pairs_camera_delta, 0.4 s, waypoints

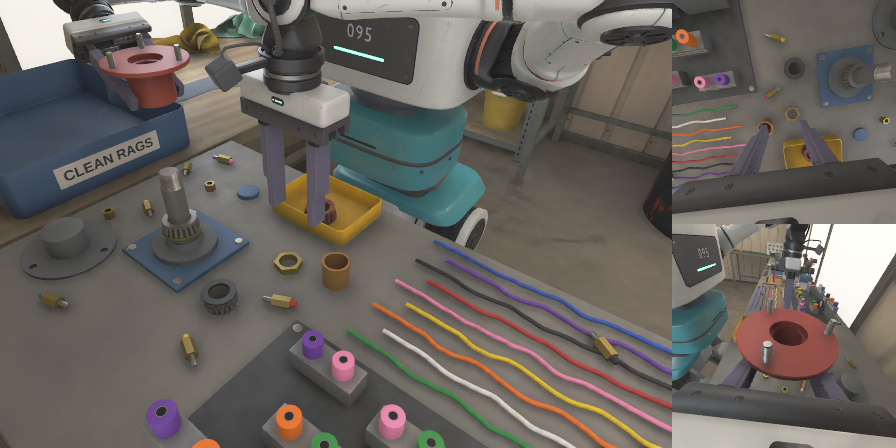R -299 -216 741, 63 75 -20, -70 44 -57, 71. L -53 -25 594, -3 79 62, -78 -40 48, 58. Base. Camera 1326, 2 -79 -62

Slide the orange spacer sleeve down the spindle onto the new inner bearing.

R: position x=+1 y=-3 z=-2 rotation rx=-0.3 ry=+0.1 rz=-0.2 grip=-10 | L: position x=+54 y=+46 z=+18 rotation rx=+0.0 ry=+0.3 rz=-0.5 | base forward=+0 left=+0 turn_left=+0.0
